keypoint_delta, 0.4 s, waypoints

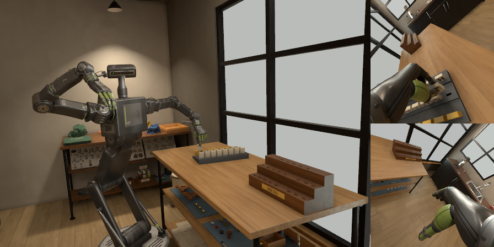R -393 100 1310, 0 100 0, 84 0 -55, 96, tips 15 -12 123, 21 106 124, 4 106 125, -13 107 122, -28 104 102. L 80 445 1903, 2 100 -5, -34 6 94, 0, tips 15 -36 124, 17 -57 126, 6 -44 67, -10 -40 59, -21 -40 53. Base. Camera 566, -1 15 99, 100 6 0

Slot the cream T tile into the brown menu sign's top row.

R500500499500500501500500501 L555426458498500499510500505t501486495i502515494m500500497r500499498l500499498 B500500500
